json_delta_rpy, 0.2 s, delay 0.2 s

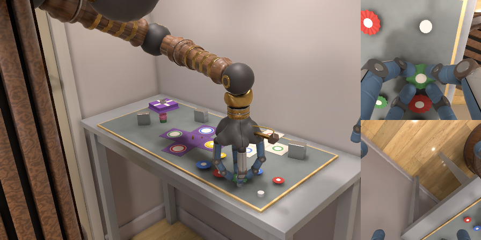R 483 -573 241, 0 0 -100, 0 100 0, 195, tips 0 -110 179, 109 0 179, 0 109 179, -109 0 179. L 438 -170 45, 0 0 -100, -65 -76 -1, 28, tips 0 22 178, 25 0 179, 0 -25 177, -24 0 179. Camera -241 -773 598, 57 72 -39, 76 -64 -7

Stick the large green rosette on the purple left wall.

{"right": {"position": {"x": 0.2, "y": 0.6, "z": 0.2}}, "left": {"position": {"x": 10.0, "y": 44.3, "z": 1.1}, "rotation": {"roll": -0.1, "pitch": 0.0, "yaw": 0.1}, "grip": 0.13}}
